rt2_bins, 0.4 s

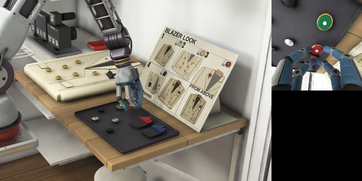R 782 -62 51, 11 -32 -94, 94 35 -1, 31, tips 18 -23 147, 18 24 146, -18 4 146, -18 -7 146. Camera -33 -1248 744, 52 75 -40, 83 -56 3

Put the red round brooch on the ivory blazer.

0 147 175 161 128 127 151 222 128 127 128 128 130 129 128 130 129 128 126 129
